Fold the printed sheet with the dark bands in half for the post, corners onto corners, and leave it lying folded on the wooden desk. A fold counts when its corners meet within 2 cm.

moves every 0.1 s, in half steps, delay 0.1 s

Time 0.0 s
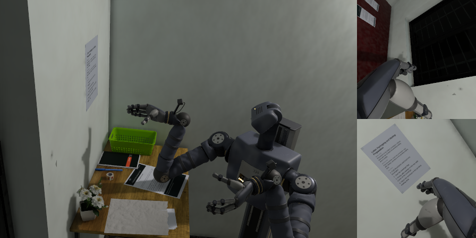C526 R470658581421508439439477576096t515488623i521606624m504606625r487607622l472604602e506739587 L547666467402497518518466592096t515512623i521394624m504394625r487393622l472396602e626728452

hold
R500498500 L500498500
R500492500e500492500 L500492500e500492500
R500482500e500484500 L500482500e500482500
R501474502e501474502 L500474500e500474500
R501468502e501468502 L501468502e500468500
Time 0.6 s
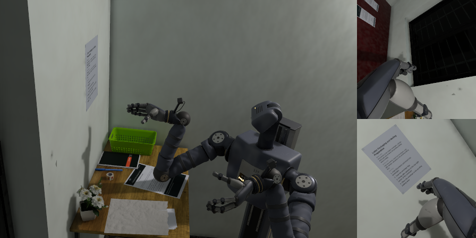C526 R469656581422508439439477576096t515488623i521606624m504606625r487607622l472604602e506737587 L547664467402497518518466592096t515512623i521394624m504394625r487393622l472396602e625726452

R500460500e500460500 L501460502e500462500
R500452500e499452498 L500452500e497454500
R500446500e496446498 L502446499e496448498
R500446500e496446498 L502448499e496448498
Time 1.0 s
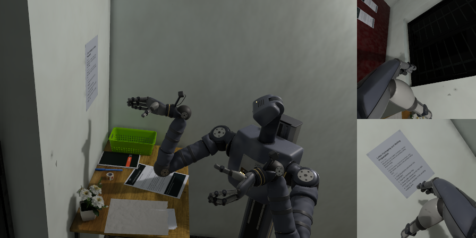C526 R469648581422508439439478576096t515488623i521606624m504606625r487607622l472604602e506729587 L547655467402497518518466592096t515512623i521394624m504394625r487393622l472396602e625718452

R503454500e499454498 L500454500e499454498
R503460500e500460500 L498458501e500458500
R500460500e500460500 L501458502e500460500
R500460500e500460500 L501460502e500462500
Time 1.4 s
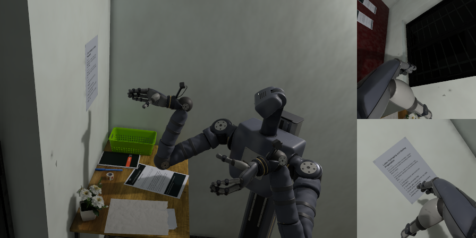C526 R470637581421508439439477576096t515488623i521606624m504606625r487607622l472604602e505718587 L547645467402497518518466592096t515512623i521394624m504394625r487393622l472396602e625707452

R500458500e500460500 L500460500e500460500
R500460500e501460502 L500460500e500460500
R500458500e500458500 L500458500e500458500
R500458500e500460500 L500460500e500460500
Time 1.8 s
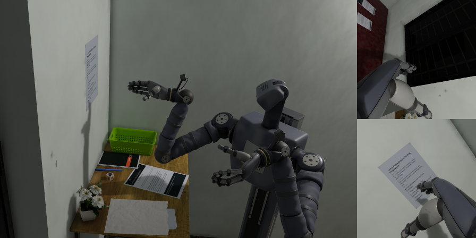C526 R470628581422508439439477576096t515488623i521606624m504606625r487607622l472604602e505709587 L547636467402497518518466592096t515512623i521394624m504394625r487393622l472396602e624699452

R500460500e500460500 L500460500e500460500
R500462500e500462500 L500460500e500462500
R500462500e500462500 L500460500e500462500
R500462500e500462500 L501462502e500462500
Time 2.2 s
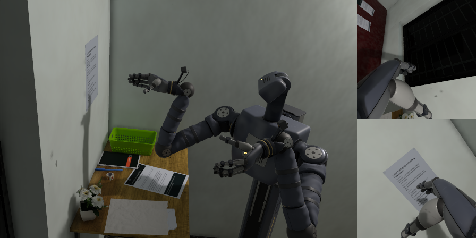C526 R470620581422508439439477576096t515488623i521606624m504606625r487607622l472604602e505701587 L547627467402497518518466592096t515512623i521394624m504394625r487393622l472396602e624690452

R500462500e500462500 L501462502e500462500
R501462502e500462500 L500462500e500462500
R503462500e500462500 L500462500e501462502
R502462499e503464500 L500464500e503464500
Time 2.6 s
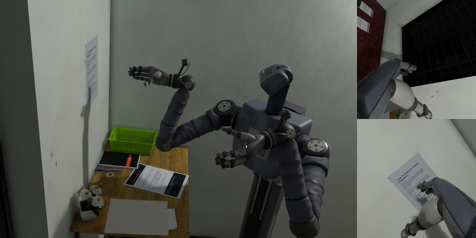C526 R469612581422508439439477576096t515488623i521606624m504606625r487607622l472604602e505692587 L547619467402497518518466592096t515512623i521394624m504394625r487393622l472396602e624682452

R500458500e500458500 L500458500e500458500
R500458500e500460500 L502458499e500460500
R500458500e500458500 L501458502e500458500
R500460500e502460499 L501460502e502460499
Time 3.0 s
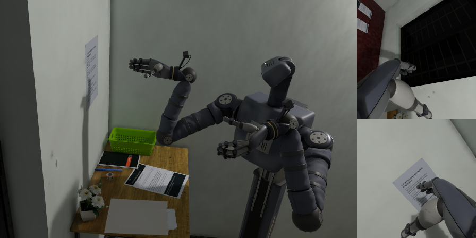C526 R470603581421508439439477576096t515488623i521606624m504606625r487607622l472604602e505684587 L547610467402497518518466592096t515512623i521394624m504394625r487393622l472396602e624673452

R501460502e500460500 L500460500e500460500
R501460502e500460500 L500460500e500462500
R500458500e500460500 L500460500e500460500
R500460500e500460500 L500460500e500460500
